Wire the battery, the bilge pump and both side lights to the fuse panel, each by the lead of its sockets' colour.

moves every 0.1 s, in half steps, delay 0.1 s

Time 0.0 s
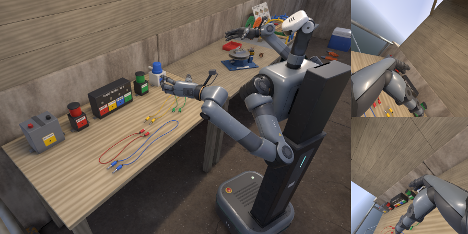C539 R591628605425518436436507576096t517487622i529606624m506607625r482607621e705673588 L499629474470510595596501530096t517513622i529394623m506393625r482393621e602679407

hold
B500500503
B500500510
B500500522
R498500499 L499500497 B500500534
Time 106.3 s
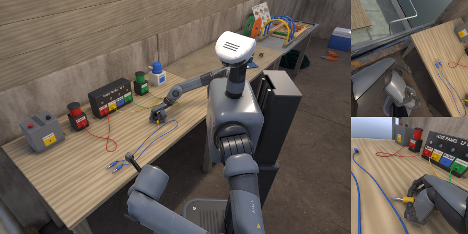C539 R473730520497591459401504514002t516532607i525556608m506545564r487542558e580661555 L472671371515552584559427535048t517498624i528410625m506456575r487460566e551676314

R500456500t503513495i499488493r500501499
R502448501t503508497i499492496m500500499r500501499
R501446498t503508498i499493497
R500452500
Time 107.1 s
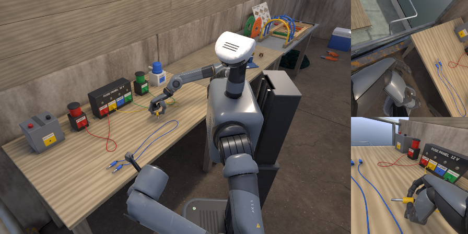C539 R473714520497591459401503514003t516531607i525557609m506545563r486543556e582653556 L472671371515552584559427535048t517498624i528410625m506456575r487460566e551676314

hold
B503500502
B513500507
B527500515
B541501523
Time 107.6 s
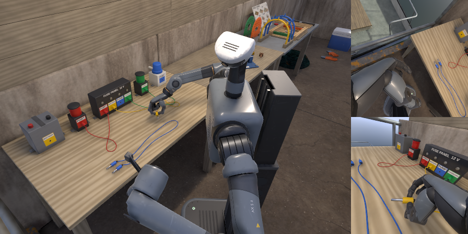C539 R471714520497591459401503514003t516531607i525557609m506545563r486543556e580653556 L471670371515553584559427535048t517498624i528410625m506456575r487460566e549676314

B552501529
R492502497 L492504497 B559502532
B561502533
B560502533
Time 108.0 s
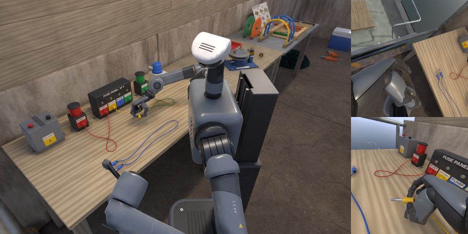C539 R443715512501591459400503506003t516531607i525557609m506545563r486543556e549653557 L455671364508553585556427540048t517498624i528410625m506456575r487460566e538676313

Rt504508497i499492495m500500501 B556502529
B549501524
R502500501 B538501518
B524500512
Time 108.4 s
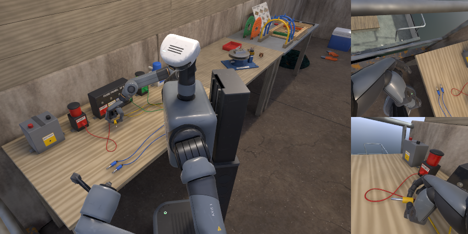C539 R412715500505591459400504497003t517531608i525557609m506545563r486543556e514653555 L437671353501552585552427545048t517498624i528410625m506456575r487460566e525676311

L508496503 B510500506
hold
R508496503
hold
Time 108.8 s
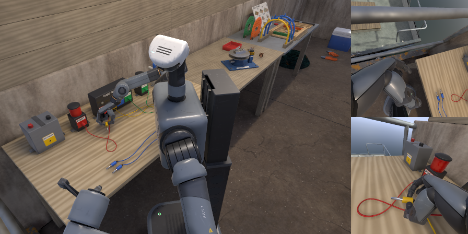C539 R404715497506591459400504494003t518531608i525557609m506545564r486543556e504653554 L433671351499552585551427546048t517498624i528410625m506456575r487460566e521676310

hold
hold
hold
hold
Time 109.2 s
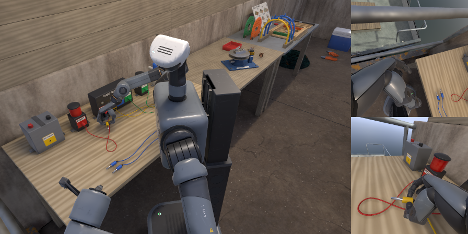C539 R404715497505591459400504494003t518531608i525557609m506545564r486543556e505653554 L433671351499552585551427546048t517498624i528410625m506456575r487460566e521676310

hold
hold
R495500496498506499500
R492500493496512499500
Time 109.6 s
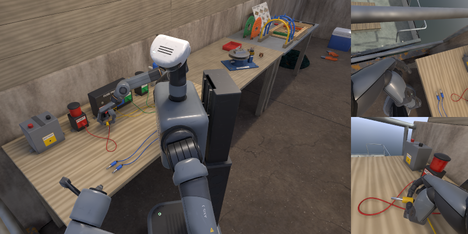C539 R404714497505591459400503494003t518531608i525557609m506545564r486543556e505653554 L433671351499552585551427546048t517498624i528410625m506456575r487460566e521676310

R488502487494520498500
R481502483493528495500
R476502477492536493500
R472502471490542492500t502510496i499491494
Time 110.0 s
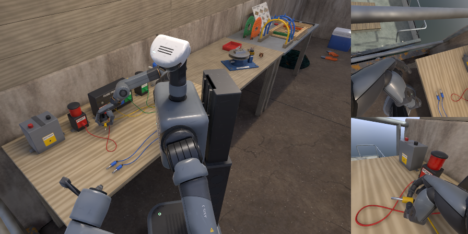C539 R402715495501589455401505509003t518531608i525557609m506545564r486543556e502651555 L433670351499553585551427546048t517498624i528410625m506456575r487460566e521676310

R471502469489546494500t503511495i499489493
R471502469489548494500t503513494i499488492
R472502471487548494500t503515494i499487492
R470500471487546494500t504516493i499485491
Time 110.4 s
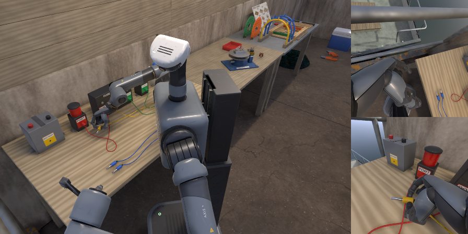C539 R395716488490586450409512539003t517531607i525556609m506545564r486543556e493655555 L433671351499553585551427546048t517498624i528410625m506456575r487460566e521676310

R471500467488546492500t504518491i499484489
R471502467490546492500e445572475
R471502467490546492500
R471502467489546494500t505517492
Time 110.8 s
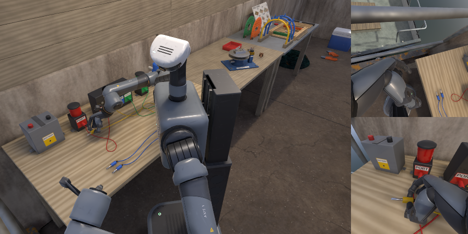C539 R388716482477583449428521567002t516532607i525556609m506545564r486543556e482668551 L433671351499553585551427546048t517498624i528410625m506456575r487460566e521676310

R471502467489546494500
R472502465488546492500
R472502465488546492500
R471502467490546492500e426526451
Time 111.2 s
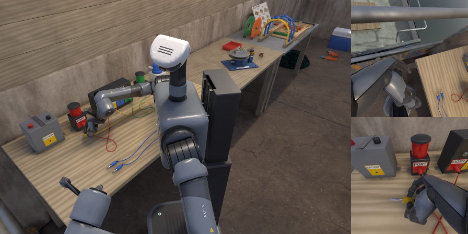C539 R382716475463580452456530585002t516532607i525556609m506545564r486543556e469682542 L433670351499553585551427546048t517498624i528410625m506456575r487460566e521676310

R471502467490546492500t505516493i499485491e419504459
R471502467489546494500t505513494i499487492e420494457
R471502469489546494500t505511495i499489493m500500499e424490457
R469502468490546492500t503514494i499487492e427486453
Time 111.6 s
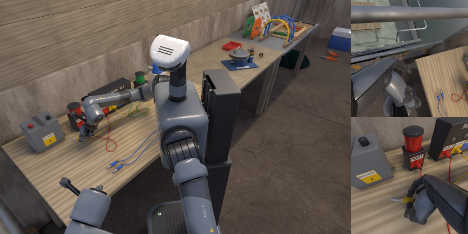C539 R375716468452579461489539591002t516532607i525556609m506545564r486543556e453685532 L433671351499553585551427546048t517498624i528410625m506456575r487460566e521676310

R469502468488546492500t502513494i499487493e432486451
R469502468487546494500t502509497i500491496e437484450
R469504468489546494500e441480450
R466504469489546494500e446478449
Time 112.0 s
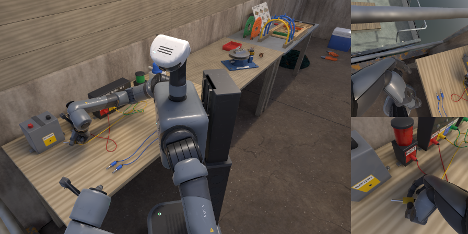C539 R368717461445579472522546586002t515532607i525556609m506545563r486543556e438682522 L433671351499553585551427546048t517498624i528410625m506456575r487460566e521676310

R466506471487546494500e449476451
R465508473488546492500e453474452
R466508477489544494500e459472454
R468508482491540495500e467470461
